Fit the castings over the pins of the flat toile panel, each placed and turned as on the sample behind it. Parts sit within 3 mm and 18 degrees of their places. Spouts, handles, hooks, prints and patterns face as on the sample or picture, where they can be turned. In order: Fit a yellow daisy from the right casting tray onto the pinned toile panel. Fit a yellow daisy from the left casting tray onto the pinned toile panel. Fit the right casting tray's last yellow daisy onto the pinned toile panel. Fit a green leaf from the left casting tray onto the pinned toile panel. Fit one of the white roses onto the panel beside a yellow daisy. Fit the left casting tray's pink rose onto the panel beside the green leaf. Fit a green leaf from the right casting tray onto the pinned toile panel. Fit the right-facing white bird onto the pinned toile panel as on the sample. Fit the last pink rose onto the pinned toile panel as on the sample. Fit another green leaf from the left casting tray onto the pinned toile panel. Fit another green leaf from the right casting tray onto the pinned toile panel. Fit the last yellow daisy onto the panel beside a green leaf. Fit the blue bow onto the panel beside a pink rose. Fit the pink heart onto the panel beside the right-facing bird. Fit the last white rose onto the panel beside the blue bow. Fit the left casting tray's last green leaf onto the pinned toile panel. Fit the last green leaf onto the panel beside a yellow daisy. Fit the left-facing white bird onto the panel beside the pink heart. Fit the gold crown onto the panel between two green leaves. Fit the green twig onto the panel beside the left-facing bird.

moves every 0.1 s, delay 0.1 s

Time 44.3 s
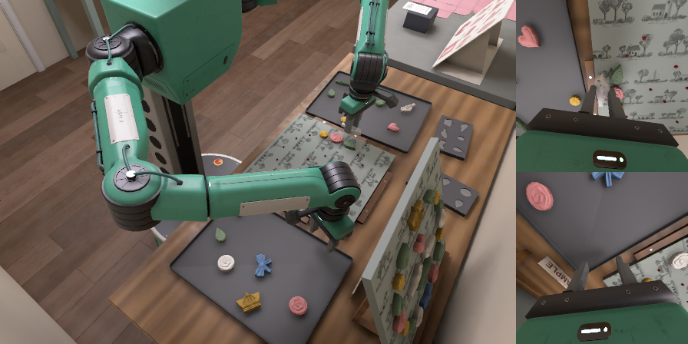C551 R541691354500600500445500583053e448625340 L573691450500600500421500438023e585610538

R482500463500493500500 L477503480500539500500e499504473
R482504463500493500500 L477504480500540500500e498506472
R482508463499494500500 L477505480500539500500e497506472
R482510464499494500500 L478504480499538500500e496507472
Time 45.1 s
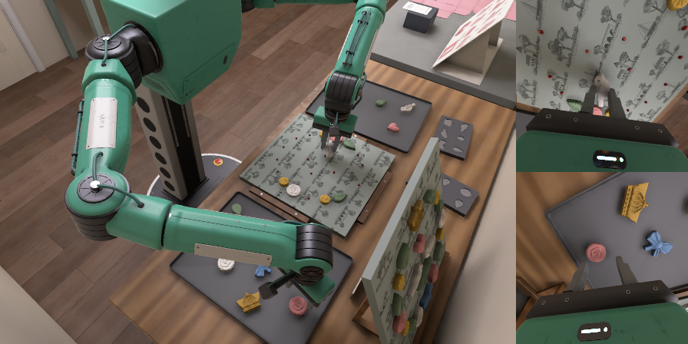C551 R527696322500600501431499572053e435626336 L555694433500600500410500543023e583612517

R497499496 L497500499500506500500
R499498500 L499499501
hold
hold
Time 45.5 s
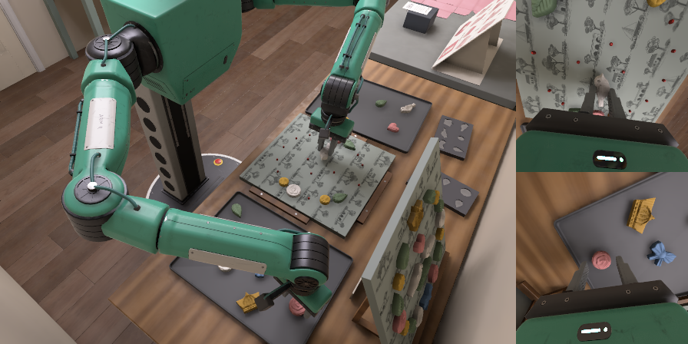C551 R525696319500600500429500571053e434626336 L553694431500600500416500554023e582613514

hold
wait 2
R500498503 L500499502
R501498503 L501499503
hold
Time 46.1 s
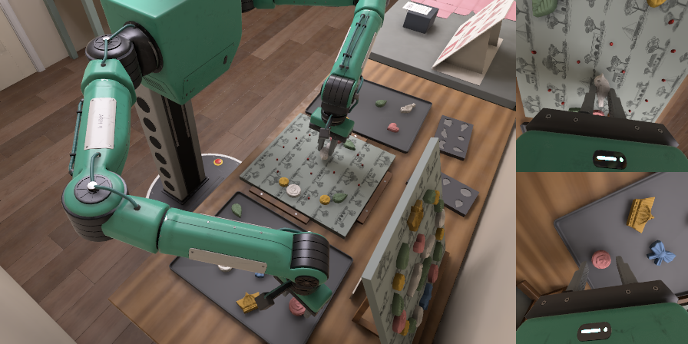C551 R526696320500600500429500571053e434626336 L553694431500600500415500553023e582613515

hold
L499500501
hold
hold
hold
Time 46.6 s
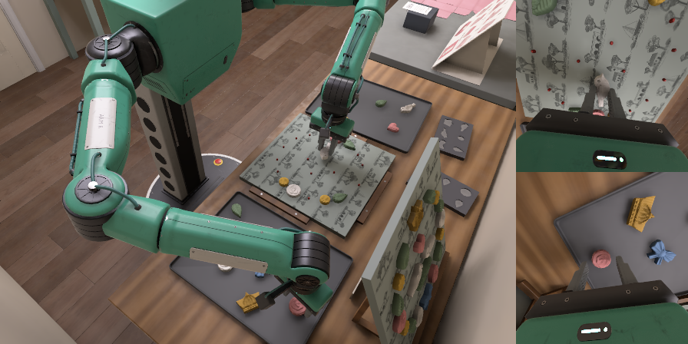C551 R526696320500600500429500571053e435626336 L553694431500600500415500553023e582613515

hold
R500504502500501500500 L500503501
R501509502500502500500 L500507501
R501511501500502500500 L500508501
R500510501 L500507501
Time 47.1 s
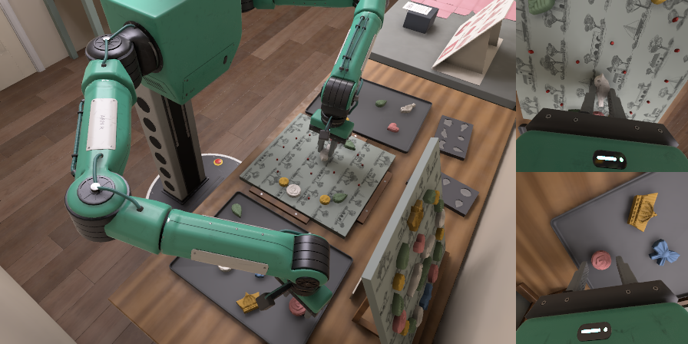C551 R526699320500600500431500572053e435627336 L553696431500600500415500553023e582614515

R499508502 L499506502
R500505502500500500460 L499505502
R500501501500500500460 L500503501
R500499501500500500460 L500502501
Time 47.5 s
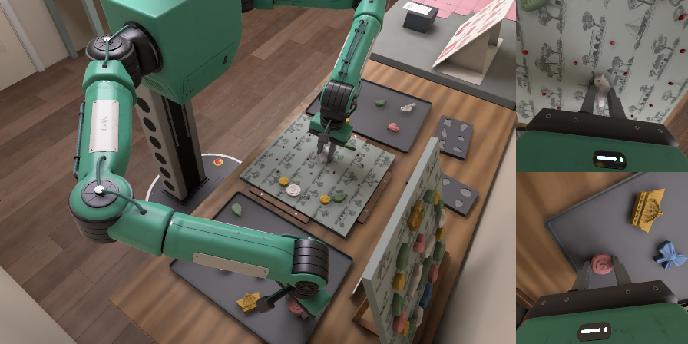C551 R526702320500600500431499572040e436629337 L553699431500600500415500553023e583616514

hold
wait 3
L500499501
hold
hold
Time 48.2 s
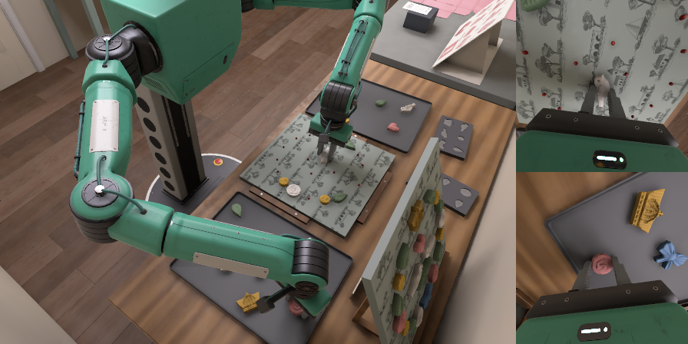C551 R526702320500600500431499572039e436629337 L553699431500600500415500553023e583616514

hold
L500499501500500500510
hold
hold
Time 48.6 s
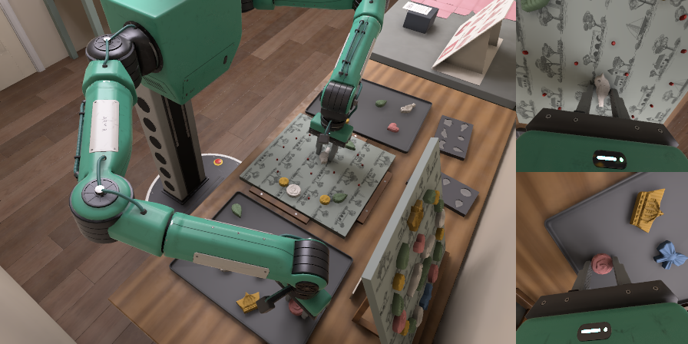C551 R526702320500600500431499572039e436629337 L553699431500600500415500553033e583616514

R499494501 L499496502
R499486502 L499491502
R499480508500497499500 L500487506
R499479516500492500500 L501486512500498500503
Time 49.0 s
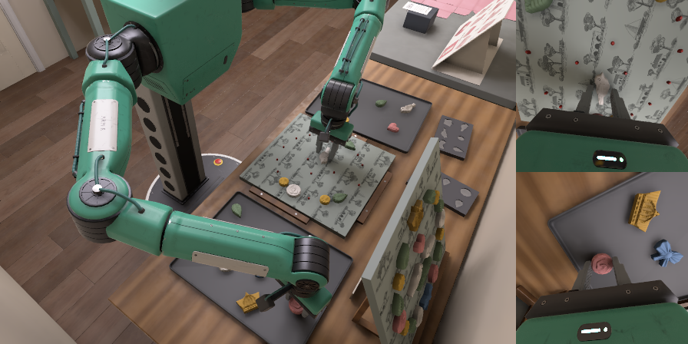C551 R526699320500600500431500572039e435628336 L553697431500600500415500553033e583615514

R497482531500484500500 L504487522500496500500
R496485546500476500500 L507488533499494500500
R495489557499470500500 L508491541499493500500e505493540
R495492563500467501500 L508495545500492500500e503494541
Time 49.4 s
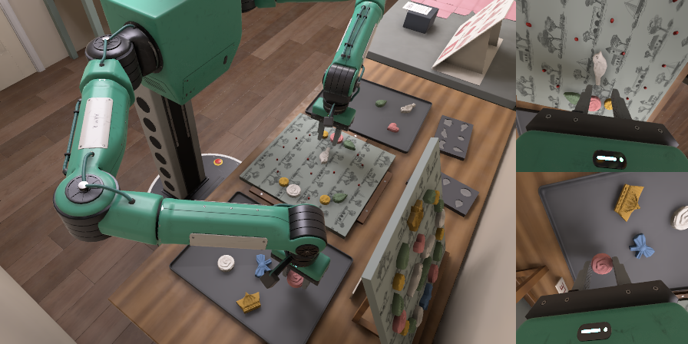C551 R525692335500600500413500550039e432625336 L555692442500600499412500548036e584612524

R495496565500466501500 L509498546501492500500
R495499565501465500500 L509499546501492500500
R495500565501465500500e513498502 L509499546500492500500
R495500565500465500500 L508499547500492500500
